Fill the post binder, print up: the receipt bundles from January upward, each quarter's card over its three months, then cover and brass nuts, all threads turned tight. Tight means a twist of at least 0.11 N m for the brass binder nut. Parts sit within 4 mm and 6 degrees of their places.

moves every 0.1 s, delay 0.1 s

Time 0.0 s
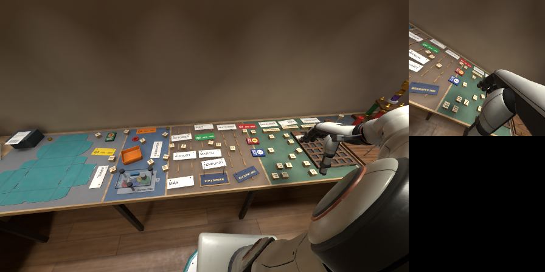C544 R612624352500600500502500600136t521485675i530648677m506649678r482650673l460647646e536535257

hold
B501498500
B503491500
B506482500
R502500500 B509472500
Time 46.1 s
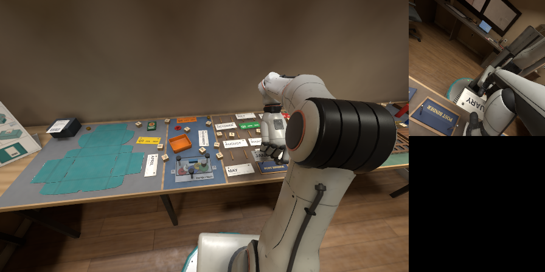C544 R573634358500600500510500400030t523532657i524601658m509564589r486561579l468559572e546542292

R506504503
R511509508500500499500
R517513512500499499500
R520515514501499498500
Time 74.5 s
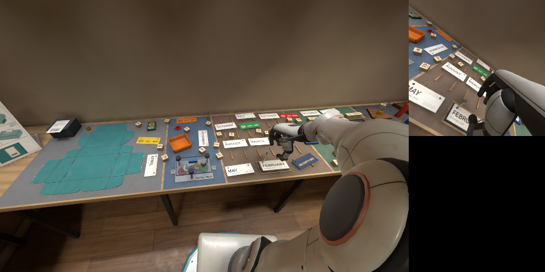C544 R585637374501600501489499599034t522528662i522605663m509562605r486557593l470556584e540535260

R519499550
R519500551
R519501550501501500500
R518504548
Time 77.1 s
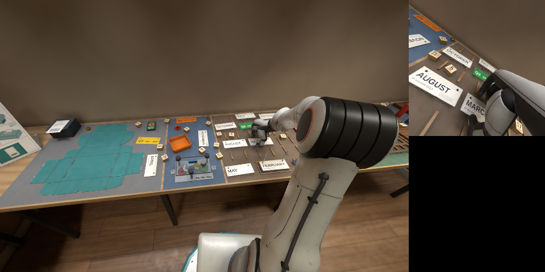C544 R576666411500600500491500600034t522528662i522605663m509562605r486557594l470556584e554545297

hold
hold
R500502499
R500505499
R500505499
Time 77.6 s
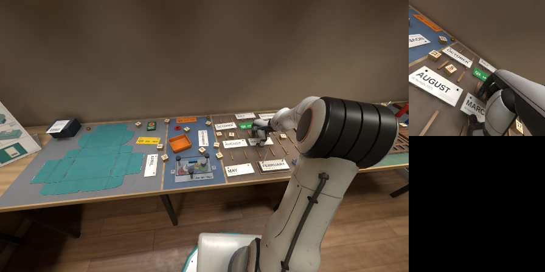C544 R576667411500600500491500600034t522528662i522605663m509562605r486557594l470556584e554545298

R500502499t501502497i501498498
R500502499t500503499i500497499m500500499r500500499
R500503499t501502496i501498496m499500500r499500500
R500502499t501504494i501496495m500500501
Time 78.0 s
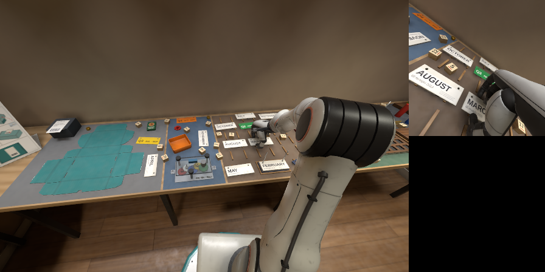C544 R576669411500600500491500600031t522530660i522603661m509562605r486557593l469556584e554546298

R500501499t500500499m500500501r500500501
Rt499497503i501496498
Rt499500502i500499500m500500499
Rt500505500i500498500m500500497r500500497l501500498
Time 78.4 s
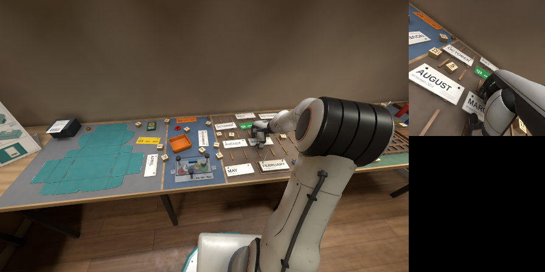C544 R576669411500600500491500600031t522529660i523600657m509562606r486557594l469556584e555546299

Rt501507498i500498500m500499495r500500496l501500496
Rt501507497i500496498m500500495r500500496
Ri501496498m500500495r500500496l501501496
R500499499t501504498i501496498m500500495r500500496l500501497
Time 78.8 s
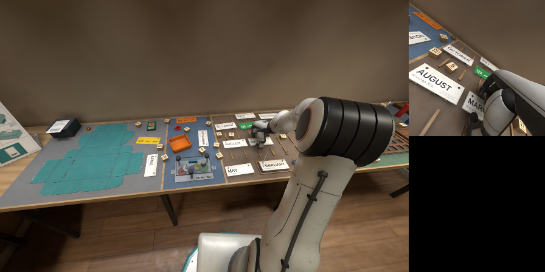C544 R576669411500600500491500600029t523532658i523601657m509562600r486557589l470556580e555546299

R500497499m500500496r500501496l500501497
R500495500t500505499i500495498m500501496r500501497l500501497
R500492500
R499490499t500507498i501494498m500501497r499501497l500501498
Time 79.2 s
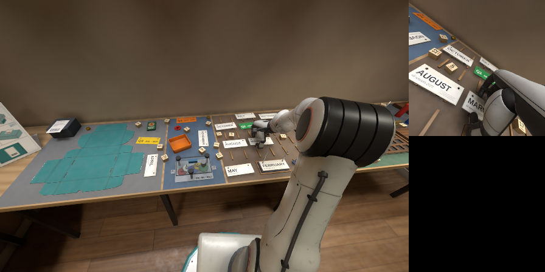C544 R576668411500600500491500600029t523531658i523601657m509563594r486558585l470558576e554545298

R500484499
R500478499t500508497i501493497m500501497r500501497l500501497
R500468499
R500460499m500501497r500502498
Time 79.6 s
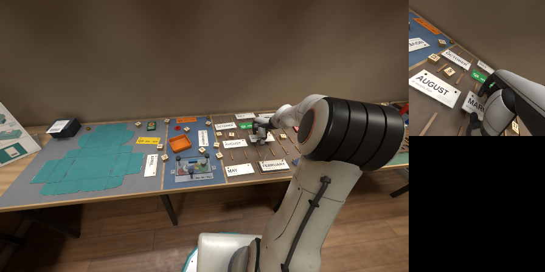C544 R576658411500600500491500600030t523531657i523601657m509564591r486559582l469559573e553543293

R500454499
R502453497
R510459488500499500500i501493498r499502498
R519471477
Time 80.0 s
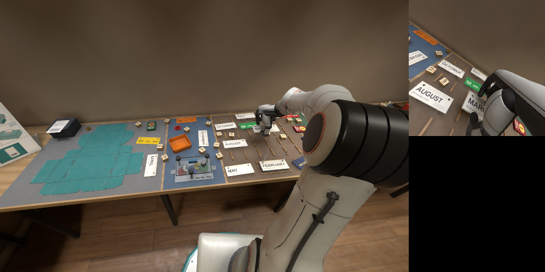C544 R578639409500600500491500600030t523531657i523601657m509564589r486560580l469559573e550540285

R527482469
R531492464
R532497463499499500500
R532497464
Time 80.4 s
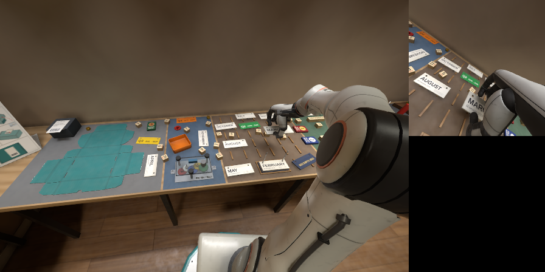C544 R591634395500600501490499600030t523531657i523601657m509564589r485561580l469559573e549537276

R530498466499499500500
R527498469
R520498477
R514499483
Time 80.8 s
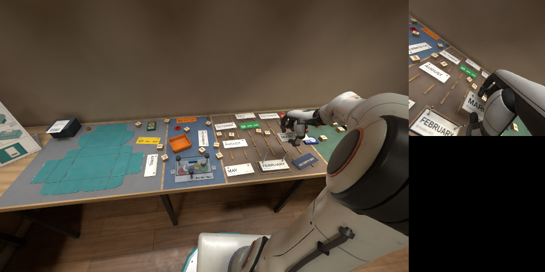C544 R602633382500600501489499599030t523531657i523601657m509564589r485561580l469559573e549537272

R506500491
hold
R500500499
hold
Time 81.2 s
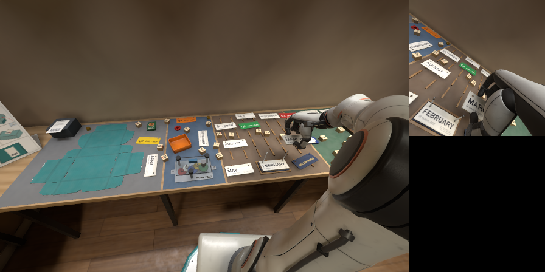C544 R604633380500600501489500599030t523531657i523601657m509564589r485561580l469559573e549537271

hold
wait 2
R493505495
R485511489499499500500
R478516484
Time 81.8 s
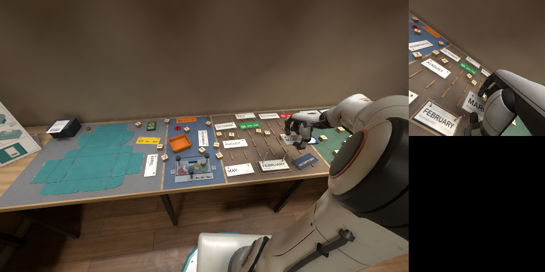C544 R602635378500600500489500599030t523531657i523601657m509564589r485561580l469559573e548536269

R475517482500499500500
R477515483
R481510485
R484506488
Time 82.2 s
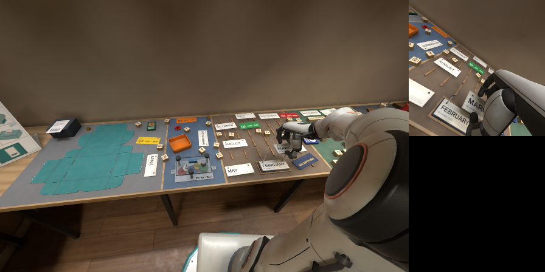C544 R592641371501600500488500599030t523531657i523601657m509564589r485561580l469559573e542535263

R486503490
R492501494
R498500498
hold
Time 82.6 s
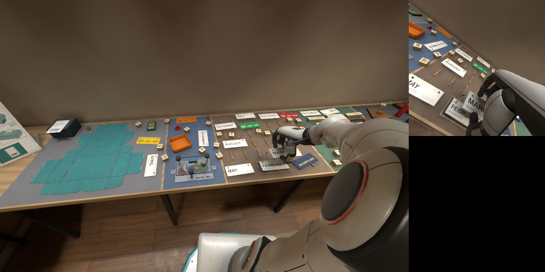C544 R588643368501600500488500599030t523531657i523601657m509564589r485561580l469559573e540535260

hold
R500499500499500500500
hold
hold
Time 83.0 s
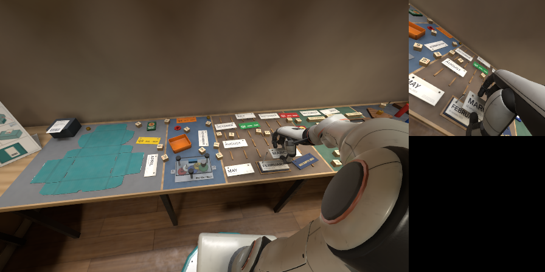C544 R588643368500600499488501599030t523531657i523601657m509564589r485561580l469559573e540535260

hold
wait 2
R498500499
R495500498
R494499498
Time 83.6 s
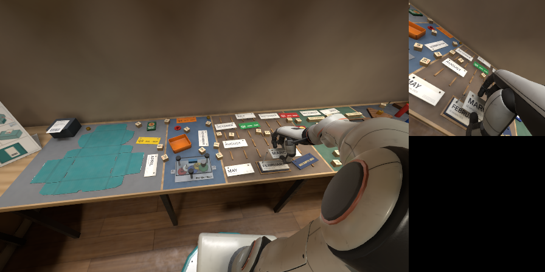C544 R587643367500600499488501599030t523531657i523601657m509564589r485561580l469559573e540535260

R494499498
R495500498
R495500498
R494499499501500500500
